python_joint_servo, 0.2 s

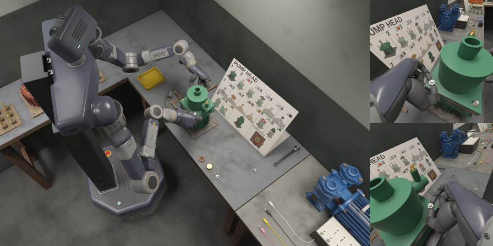R joints 67 38 -117 124 -20 -81 132, 457 -118 172, 59 45 -67, 61 -79 0, 5, tips 16 33 105, 19 61 109, 7 45 63, -10 43 56, -22 42 51. L joints 21 37 -40 83 58 -75 7, 519 5 171, -28 -51 -82, -87 48 0, 7, tips 21 -31 107, 18 -61 108, 7 -45 63, -10 -43 56, -22 -42 51. Torso joints 574. Base. Camera 186 -902 1466, 14 50 -86, 95 -31 -3
right.servo_j([1.172, 0.661, -2.045, 2.157, -0.355, -1.415, 2.295])
right.gripper.move(0.005)
right.move_thumb(0.016, 0.033, 0.105)
right.move_index(0.019, 0.061, 0.109)
right.move_middle(0.007, 0.045, 0.063)
right.move_ring(-0.010, 0.043, 0.056)
right.move_little(-0.022, 0.042, 0.051)
left.servo_j([0.373, 0.644, -0.693, 1.455, 1.012, -1.304, 0.116])
left.gripper.move(0.007)
left.move_thumb(0.021, -0.031, 0.107)
left.move_index(0.018, -0.061, 0.108)
left.move_middle(0.007, -0.045, 0.063)
left.move_ring(-0.010, -0.043, 0.056)
left.move_little(-0.022, -0.042, 0.051)
torso.move(0.574)
base.move(0.000, 0.000, 0.000)

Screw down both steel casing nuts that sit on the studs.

right.servo_j([1.167, 0.656, -2.044, 2.151, -0.359, -1.418, 2.298])
right.gripper.move(0.015)
right.move_thumb(0.017, 0.026, 0.107)
right.move_index(0.018, 0.068, 0.108)
right.move_middle(0.007, 0.044, 0.069)
right.move_ring(-0.010, 0.040, 0.060)
right.move_little(-0.022, 0.041, 0.055)
left.servo_j([0.372, 0.645, -0.693, 1.453, 1.010, -1.303, 0.117])
left.gripper.move(0.012)
left.move_thumb(0.018, -0.028, 0.107)
left.move_index(0.017, -0.067, 0.108)
left.move_middle(0.007, -0.044, 0.068)
left.move_ring(-0.010, -0.041, 0.060)
left.move_little(-0.021, -0.041, 0.055)
